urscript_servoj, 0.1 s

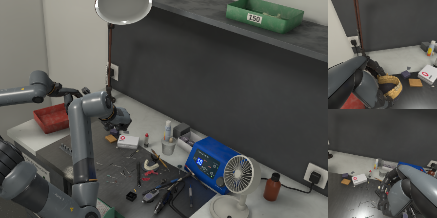R joints 24 31 -16 132 26 -100 66, 542 -147 247, 9 38 -92, 96 -29 -2, 0, tips 17 39 107, 24 50 109, 6 44 69, -13 41 62. L joints 26 50 -32 107 35 -56 70, 651 181 126, 14 -46 -88, -97 -24 -3, 55, tips 17 -12 124, 26 -79 125, 6 -86 125, -14 -43 56. Torso joints 672. Camera -270 -986 1044, 68 52 -52, 64 -77 7
servoj([0.4121, 0.5458, -0.2799, 2.3011, 0.4608, -1.7411, 1.1567]) # right
rq_move(255) # right
set_thumb([0.017, 0.039, 0.107]) # right
set_index([0.024, 0.050, 0.109]) # right
set_middle([0.006, 0.044, 0.069]) # right
set_ring([-0.013, 0.041, 0.062]) # right
servoj([0.4560, 0.8662, -0.5655, 1.8623, 0.6169, -0.9696, 1.2302]) # left
rq_move(110) # left
set_thumb([0.017, -0.012, 0.124]) # left
set_index([0.026, -0.079, 0.125]) # left
set_middle([0.006, -0.086, 0.125]) # left
set_ring([-0.014, -0.043, 0.056]) # left
set_torso([0.672])

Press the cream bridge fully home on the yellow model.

servoj([0.3893, 0.5778, -0.1601, 2.3502, 0.4965, -1.8088, 1.1546]) # right
set_thumb([0.017, 0.040, 0.106]) # right
set_index([0.024, 0.049, 0.108]) # right
servoj([0.4263, 0.8719, -0.5256, 1.7972, 0.5415, -0.9569, 1.3389]) # left
rq_move(151) # left
set_thumb([0.020, -0.044, 0.117]) # left
set_index([0.026, -0.068, 0.124]) # left
set_middle([0.006, -0.065, 0.121]) # left
set_ring([-0.013, -0.043, 0.057]) # left
